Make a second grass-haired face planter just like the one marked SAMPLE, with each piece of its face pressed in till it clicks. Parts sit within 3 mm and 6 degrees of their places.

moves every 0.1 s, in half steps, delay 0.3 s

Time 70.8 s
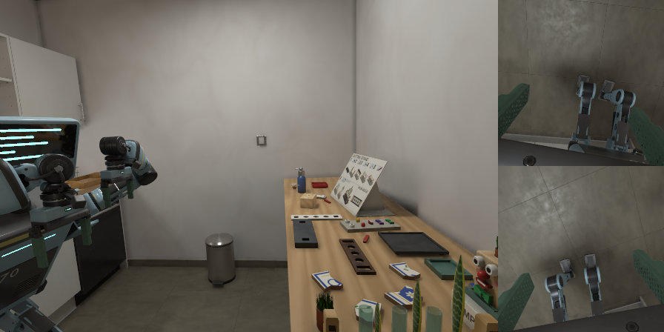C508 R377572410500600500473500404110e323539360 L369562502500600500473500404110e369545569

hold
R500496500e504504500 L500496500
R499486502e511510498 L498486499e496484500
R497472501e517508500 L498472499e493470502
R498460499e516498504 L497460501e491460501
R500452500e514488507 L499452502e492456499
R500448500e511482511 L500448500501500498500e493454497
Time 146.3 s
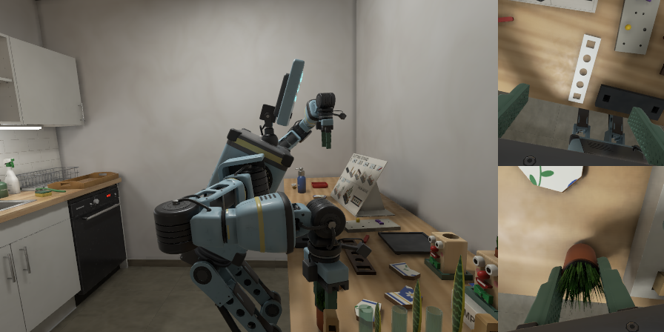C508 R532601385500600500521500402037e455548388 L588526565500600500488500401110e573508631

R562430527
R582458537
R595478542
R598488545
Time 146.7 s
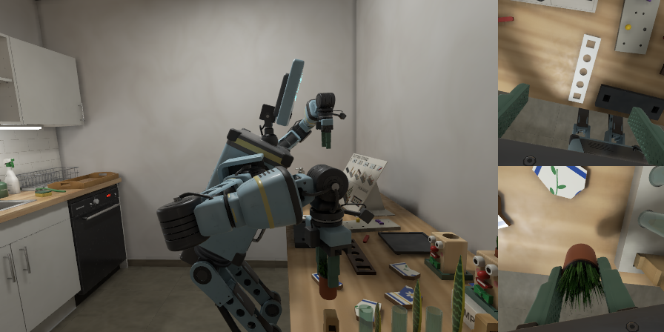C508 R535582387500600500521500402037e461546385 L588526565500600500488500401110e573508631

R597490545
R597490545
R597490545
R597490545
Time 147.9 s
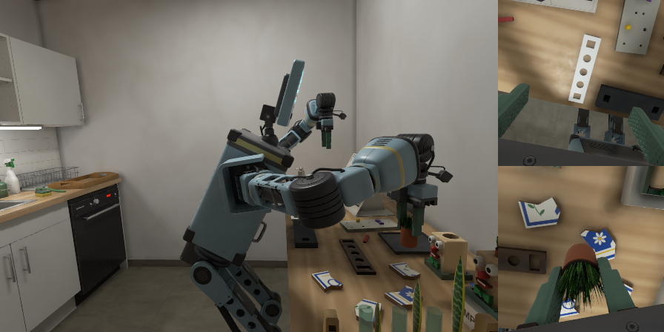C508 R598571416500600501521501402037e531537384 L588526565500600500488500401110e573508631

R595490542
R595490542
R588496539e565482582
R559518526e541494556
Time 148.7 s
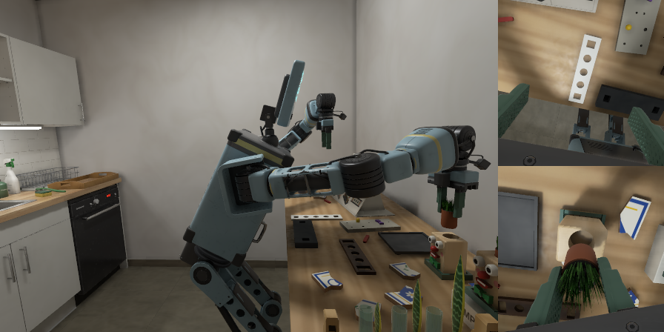C508 R637569434499600501521501402037e565532414 L589526566500600500488500401110e573508631

hold
R501510498
R501522496
R500528496
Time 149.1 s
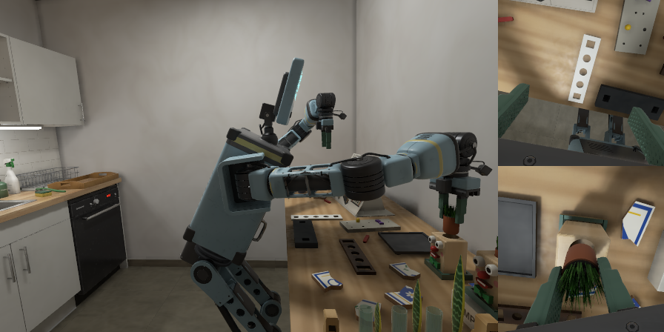C508 R638573434500600501521501402037e565534414 L588526565500600500488500401110e573507631

R501528498
R500530500
R500532500498500499500
R500530500
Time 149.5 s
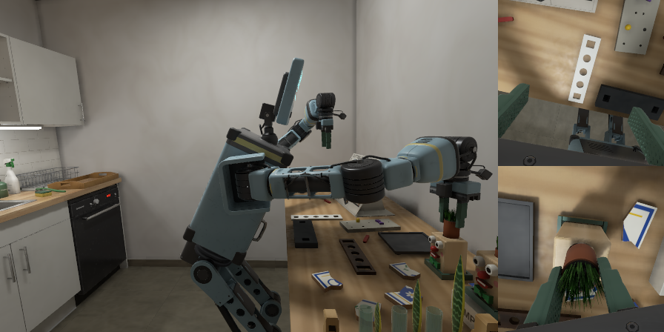C508 R638576433500600501521501402037e565536413 L588526565500600500488500401110e573507631

R500524500
R500512500
hold
hold
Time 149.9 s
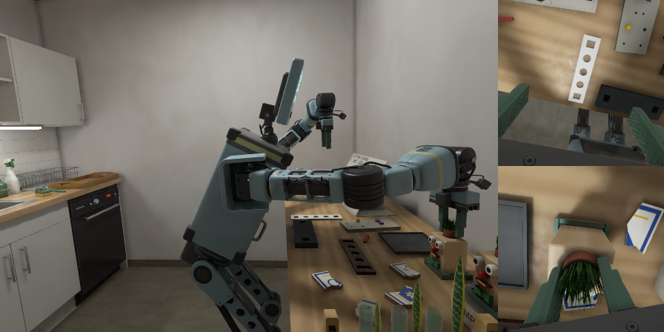C508 R638583433500600500521500402037e565539412 L588526565500600500488500401110e573507631

R500506500500500500521
hold
hold
hold
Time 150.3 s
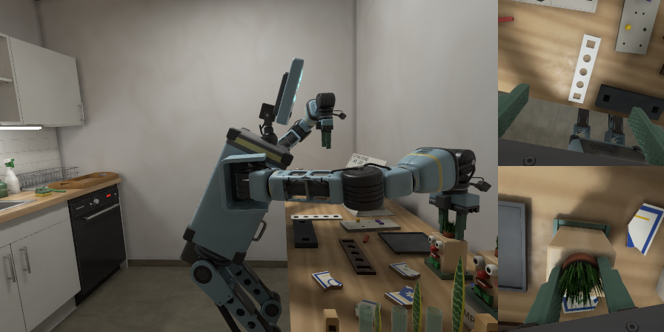C508 R638584433501600500521500402037e565540412 L588526565500600500488500401110e573507631

R499500502
R499482502
R499458502
R500428500
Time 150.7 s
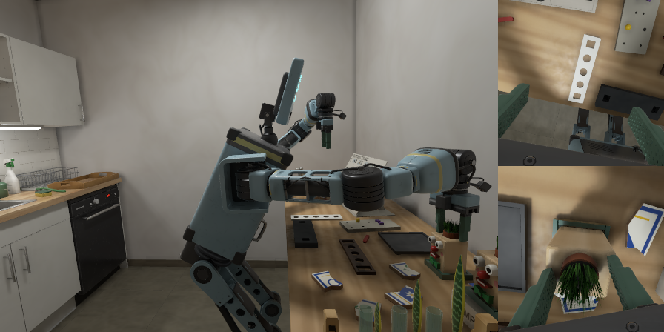C508 R638584433501600500521500402058e565540412 L588526565500600500488500401110e573507631

R493414502e503454510
R470420506502500501500e484458486
R448438508
R443460504e467482462
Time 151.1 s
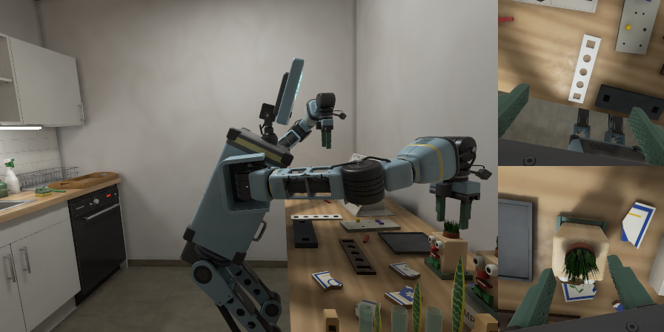C508 R638573433501600500521500402058e565536413 L588526565500600500488500401110e573507631

R457466505e471476470
R477490504e486488486
R493500502e494498498
Re500498500
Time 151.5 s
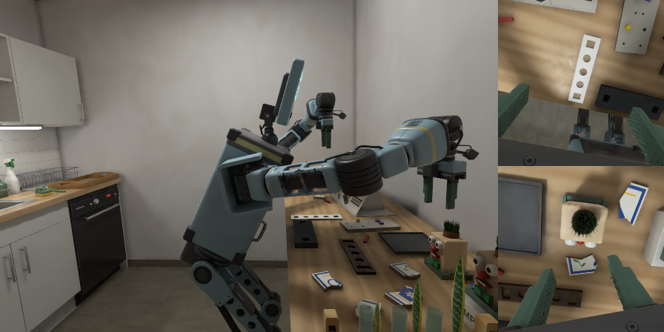C508 R628560435501600500521500402058e560529408 L588525565500600500488500401110e573507631

hold
hold
hold
hold
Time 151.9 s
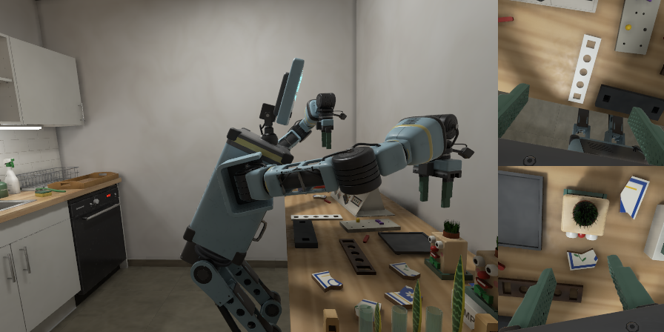C508 R626560435500600501521500402058e558527406 L588526565500600500488500401110e573507631

hold
hold
hold
hold
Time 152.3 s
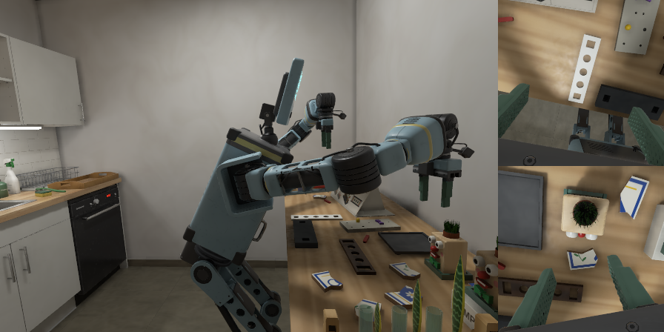C508 R626560435500600501521501402058e558527406 L588526565500600500488500401110e573507631

hold
hold
hold
hold
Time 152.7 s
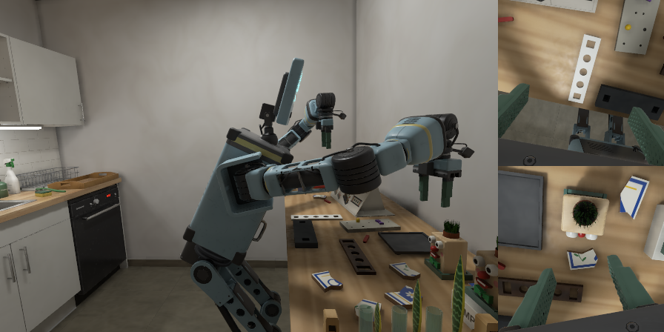C508 R626560435500600501521501402058e558527406 L588526565500600500488500401110e573507631

done
